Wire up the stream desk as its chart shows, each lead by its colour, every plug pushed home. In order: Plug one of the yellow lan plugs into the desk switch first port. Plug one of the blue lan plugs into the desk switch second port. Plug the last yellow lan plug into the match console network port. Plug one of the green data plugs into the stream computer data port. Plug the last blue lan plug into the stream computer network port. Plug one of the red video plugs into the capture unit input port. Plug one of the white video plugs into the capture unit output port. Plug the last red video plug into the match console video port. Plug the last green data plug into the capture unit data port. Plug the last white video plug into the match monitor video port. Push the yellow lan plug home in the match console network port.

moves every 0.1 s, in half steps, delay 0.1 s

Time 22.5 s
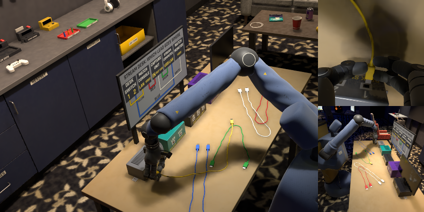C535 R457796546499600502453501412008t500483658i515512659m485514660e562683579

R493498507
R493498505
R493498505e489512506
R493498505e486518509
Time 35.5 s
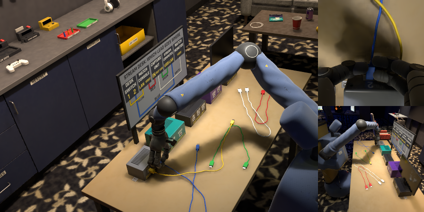C535 R461795561493599492449490415007t500484659i515511660m485515660e571689604

R498498498t500500498i500504499m500501499
Rt500493500i500511500m500507500
Rt500492501i500513501m500508501
Rt500492501i500509501m500507501
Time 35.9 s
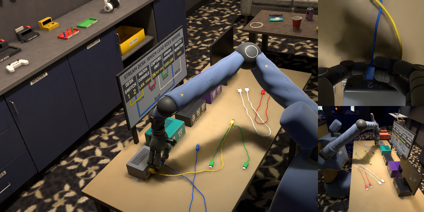C535 R461795561493599492449490415016t500480658i515517659m485519660e571689604

Rt500497500m500503500
hold
hold
Rt500501500
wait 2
R504494499
R519474496
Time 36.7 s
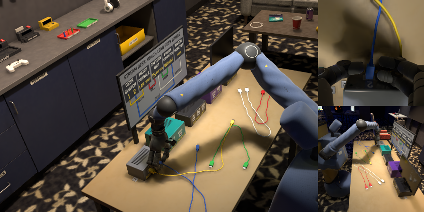C535 R461795561494599492449490415025t500476659i515523660m485523660e572689604

R537454497500502500500
R562456517500510498500
R581472543500520498500e569484551
R587486561502528498500e581490564
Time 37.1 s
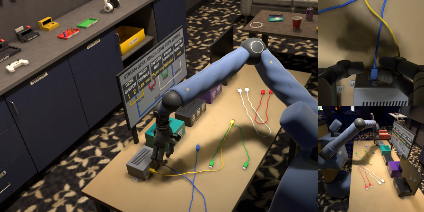C535 R469788562493599492446490416025t500476659i515523660m485523660e579685607

R590494568502534498500e582498568
R592498570500538498500e584504566
R592498570500542498500e586506561
R590498570503546496500e583508554
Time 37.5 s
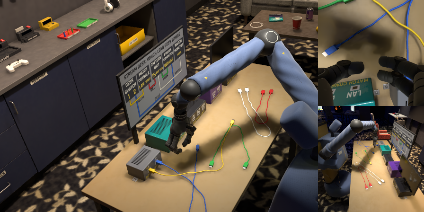C535 R492786579491599495424490435025t500476659i515523660m485523660e604684626

R590498570503546496500e582508550
R590498570503548496500e583508544
R590496570503550496500e589490524
R590498570503548496500e592478509
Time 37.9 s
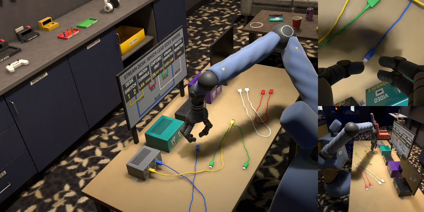C535 R512786595491600499406491467025t500476659i515523660m485523660e624685635

R590496568501546496500e591490515
R588498567501546496500e587508524
R589498572503544496500e586508520
R588502569503540496500e588490500
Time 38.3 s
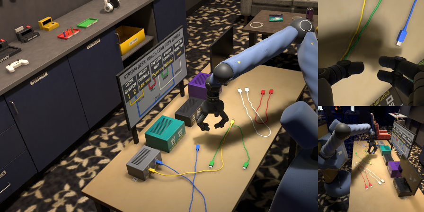C535 R530786609492600502400492498025t500476659i515523660m485523660e640684638

R586508567501536496500e586494497
R576518557501530496500e573514513
R563526550500522498500e557526520
R547526538502514498500
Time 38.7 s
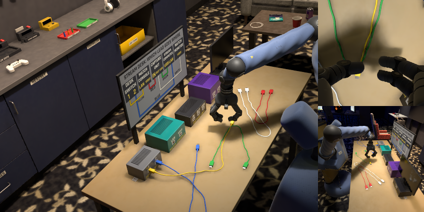C535 R550789625495600504404494527025t500476659i515523660m485523660e663686640

R534520525502508498500
R516510510502504498500
hold
hold
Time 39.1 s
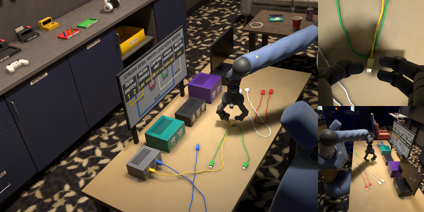C535 R557793630495600505406494533025t500476659i515523660m485523660e667688642

hold
R503506507
R505516515
R505520515
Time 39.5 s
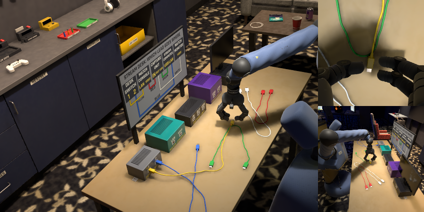C535 R557795631496600505406494533025t500476659i515523660m485523660e667690643

R503520513
R503522507500500500500
R500524500e498512510
R496520491
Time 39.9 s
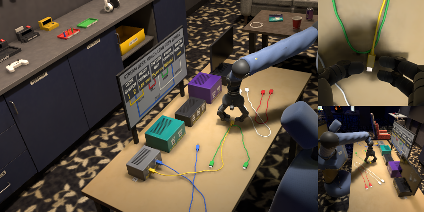C535 R558799634496600505406494533025t500476659i515523660m485523660e667692645

R493512482
R492504478
R490498478
R493496484
